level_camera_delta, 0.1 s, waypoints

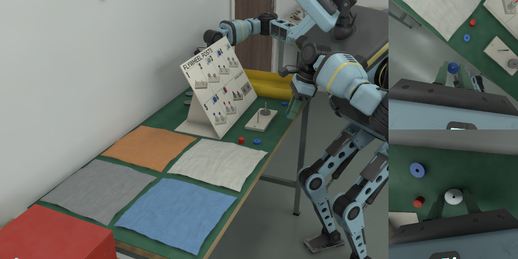R 68 706 1883, 1 100 1, 17 -1 99, 46. L 296 587 1230, -30 95 1, 3 0 100, 25. Base. Camera 721, -2 46 89, 100 4 0

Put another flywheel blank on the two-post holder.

R500501500500500500490 L500500500500500501495 B500500500
